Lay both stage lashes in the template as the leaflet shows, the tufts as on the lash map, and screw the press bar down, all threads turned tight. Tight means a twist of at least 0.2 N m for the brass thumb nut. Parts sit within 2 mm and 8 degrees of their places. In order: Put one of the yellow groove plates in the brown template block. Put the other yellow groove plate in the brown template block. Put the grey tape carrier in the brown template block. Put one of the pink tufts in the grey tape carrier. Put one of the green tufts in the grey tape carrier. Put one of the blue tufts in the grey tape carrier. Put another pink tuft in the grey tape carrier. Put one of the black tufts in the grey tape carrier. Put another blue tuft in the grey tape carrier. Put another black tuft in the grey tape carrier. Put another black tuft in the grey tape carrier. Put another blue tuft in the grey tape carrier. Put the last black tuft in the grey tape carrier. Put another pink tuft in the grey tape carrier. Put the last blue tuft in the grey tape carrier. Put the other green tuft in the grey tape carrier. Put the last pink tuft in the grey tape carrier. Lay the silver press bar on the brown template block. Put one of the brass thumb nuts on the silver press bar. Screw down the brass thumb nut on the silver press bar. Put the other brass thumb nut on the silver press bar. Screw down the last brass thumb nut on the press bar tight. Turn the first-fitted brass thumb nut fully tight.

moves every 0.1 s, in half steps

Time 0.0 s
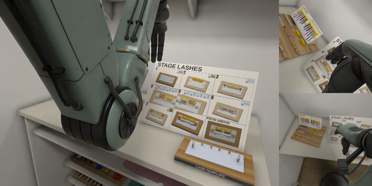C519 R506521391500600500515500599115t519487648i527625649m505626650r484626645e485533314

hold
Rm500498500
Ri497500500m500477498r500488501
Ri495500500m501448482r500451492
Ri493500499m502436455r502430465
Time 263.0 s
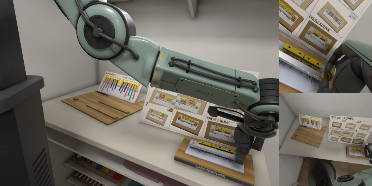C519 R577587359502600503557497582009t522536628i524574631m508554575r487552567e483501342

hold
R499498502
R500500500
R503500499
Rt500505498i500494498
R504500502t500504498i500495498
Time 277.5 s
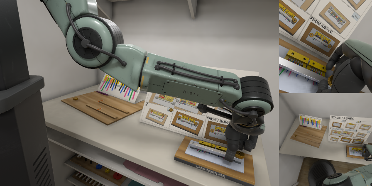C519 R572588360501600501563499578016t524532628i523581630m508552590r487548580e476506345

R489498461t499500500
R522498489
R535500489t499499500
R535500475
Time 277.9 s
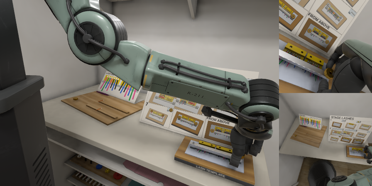C519 R576588357501600502563498578017t523532628i523584631m508552590r487548580e479504342

R520500461i499497500
R512498472
R529496517i500495499
R542496553
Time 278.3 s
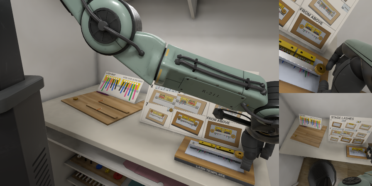C519 R582587356501600502563498577016t522531628i523580631m508552590r487548580e486499340

R516500540i500500499
R478504511i500501500
R460502509t502502500
R457500523
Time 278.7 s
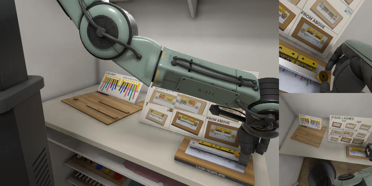C519 R579588359501600502563498578017t519531629i523580630m508552590r487548580e484501343

R472500542t505501500i500501500
R489502539t504502499
R476504485
R460502441t500501500
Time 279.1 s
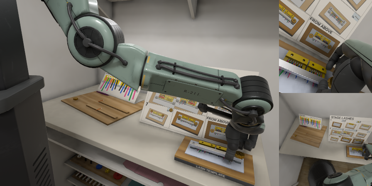C519 R573588361501600501563499578016t524532629i523581630m508552590r487548580e476506345

R481498454t499500500
R514498485
R534500490i500499500
R538498479
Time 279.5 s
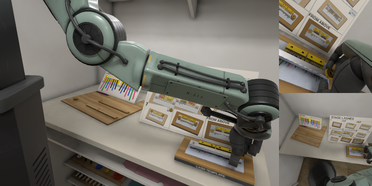C519 R575588357501600502563498578017t523532629i523583631m508552590r487548580e479505343

R524500463i499497499
R509498464
R523496507t499500500i500496499
R543498551
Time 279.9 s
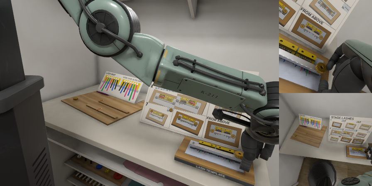C519 R581588355501600502563498577015t522532629i523580630m508552590r487548580e485500340

R525500544i499500500
R484502514i500501500
R462502508
R456500520t504500500
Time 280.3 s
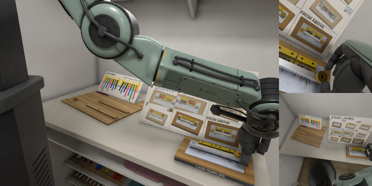C519 R579588359501600502563498577016t518531629i523581630m508552590r487548580e484501343

R469500538
R485502546t506501499
R479502501
R458504445t500501499
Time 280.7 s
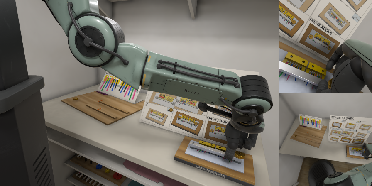C519 R573588362501600501563499578016t524531628i523581630m508552590r487548580e477506345

R476500445t498500500
R513496480
R533498492
R539498482i499499500
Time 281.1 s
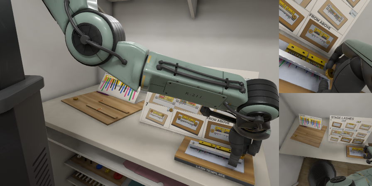C519 R575588357501600502563498578017t523532628i523583631m508552590r487548580e478505343

R525500464
R508498454
R496496469i500496499
R494498490
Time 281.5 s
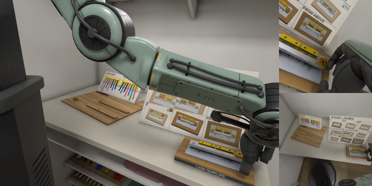C519 R577588350501600502563498577017t522531629i523582631m508552590r487548580e482502339

Ri500497499
hold
R502502505
R521500529
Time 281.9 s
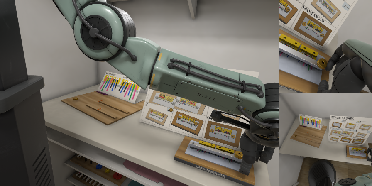C519 R578588351501600502564498577015t522531629i523579630m508552590r487548580e482502339

R546498559
R531498549i500501500
R489500517i500502500
R464502509
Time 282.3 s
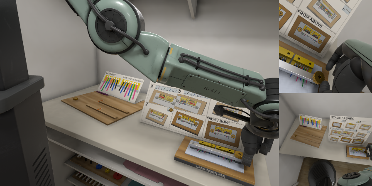C519 R582588358501600501563498578016t519531629i523580630m508552590r487548580e487498342

R457500518
R468500535t505501500
R484502548
R483500511t504503499
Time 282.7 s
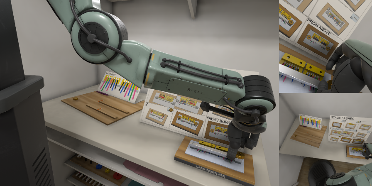C519 R576587365501600502563498578016t523531629i523581630m508552590r487548580e479504345

R459502452t501502499
R470500444t499500500
R506498476t498499500
R530498490
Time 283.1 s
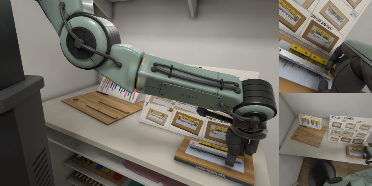C519 R572588358501600502563498578016t523532629i524582630m508552590r487548580e475506343

R538500483i499499500
R532500469
R515498454
R499498463
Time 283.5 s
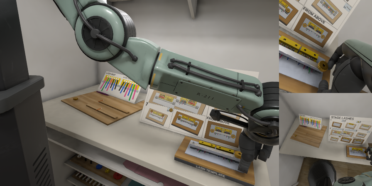C519 R578588351501600502563498578017t523532629i523582631m508552590r487548580e482502340

Ri500496499
hold
R500500504
Rt500499500i500499500
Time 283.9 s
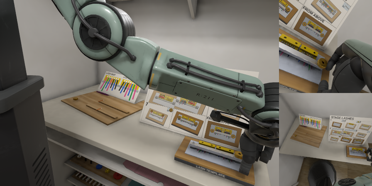C519 R578588350501600502563498577016t522531629i523580630m508552590r487548580e482502339

R494488504t500498500i499502500
R487474509i499503500
R468474527500498500500i499503499
R444482548500496500500
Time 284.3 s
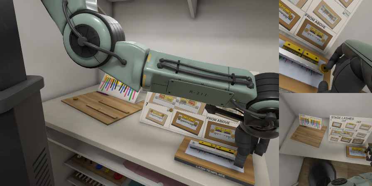C519 R573583354501600502563498578019t522530629i523583630m508552590r487548580e477505341

R424492565500492500500i500501500
R413498573500490500500
R407500576500490500500
R406500578502490501500
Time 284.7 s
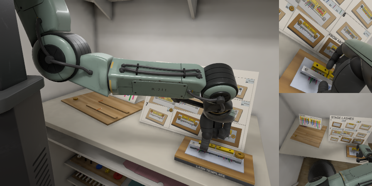C519 R554583370502600501557498582020t522530629i523584630m508552590r487548580e457515348

R405500580502488501500
R405502580502488501500
R405502580502486501500
R406500578502486501500
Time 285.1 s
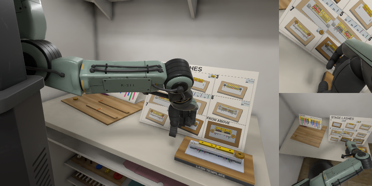C519 R533583388502600502549498587020t522530629i523584630m508552590r487548580e438519352

R407500576502486501500
R406500578502484501500
R406500578502484501500
R406500578502484501500
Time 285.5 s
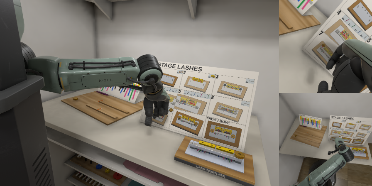C519 R512583405502600501539498592020t522530629i523584630m508552590r487548580e423520351

R406500578504484502500
R406500578504484502500
R407500576502484501500
R410500575502484501500
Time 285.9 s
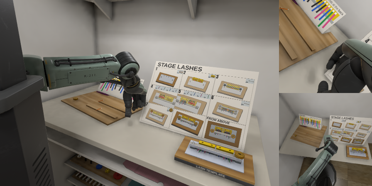C519 R491583422501600501527498596020t522529629i523584630m508552590r487548580e415519345

R413500574504486502500
R413500574504486502500
R412500576504484502500
R413498574504484502500
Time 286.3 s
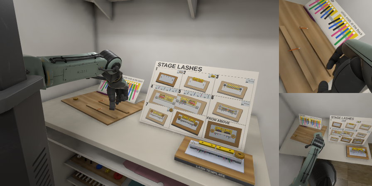C519 R471583438501600502516498599020t522529629i523584630m508552590r487548580e416519340

R413498574504486502500
R412500576502486501500
R409500577502486501500
R408500579504486502500
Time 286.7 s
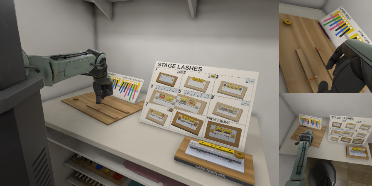C519 R451583455501600502506498600020t522529629i523584630m508552590r487548580e422519343

R408498579504486502500
R406498578501486503500
R405498580501488503500
R407498581503490504500
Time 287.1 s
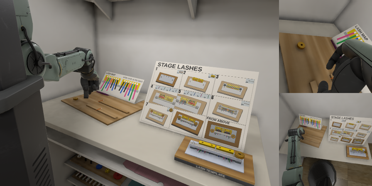C519 R431583472501600502496498600020t522529629i523584630m508552590r487548580e426520354

R412498576504490502500
R420500569502492501500
R430504558501494503500
R444514548501494503500
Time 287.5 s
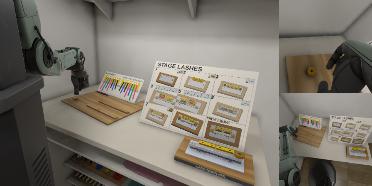C519 R414584486500600503490497600020t522529629i523584630m508552590r487548580e425518368

R463524533502496501500
R483528516
R495522504
R500512500
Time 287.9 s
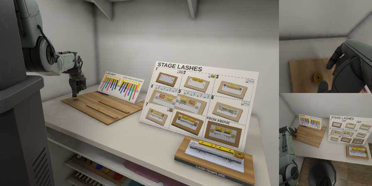C519 R410589489500600503489497599020t522529629i523584630m508552590r487548580e424517374

hold
hold
R496512500
R492524498
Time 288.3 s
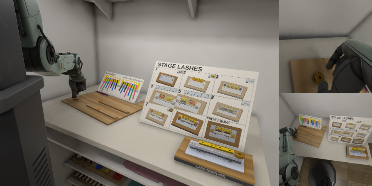C519 R409591489500600503489497599020t522529629i523584630m508552590r487548580e424517374

R492526498
R494522499
R496518498
R498514499
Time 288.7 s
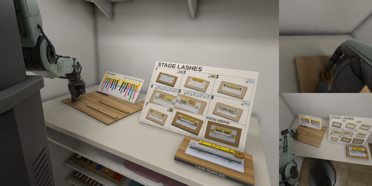C519 R408596489500600503489497599020t522529629i523584630m508552590r487548580e424517375

hold
hold
R502500501
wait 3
Rt499503500i500497500
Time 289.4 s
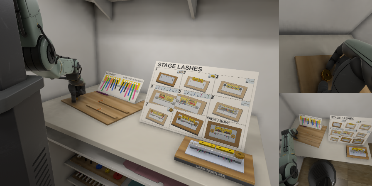C519 R408596489500600503489497599020t523529629i523584630m508552590r487548580e424517375

R500500500500498500500t500505500i501495500
Ri501495500
Ri500495500
Ri500495500
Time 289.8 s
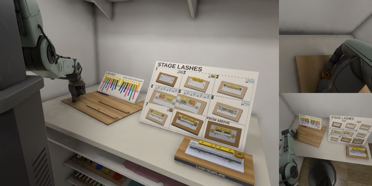C519 R408596489500600503488497599012t522534629i523577631m508552590r487548580e424517375

Rt500501500i501495500
Rt500498500i500499500
Rt500501499i500498499m500500499r500500499
Rt500504498i500496498m500499496r500500496
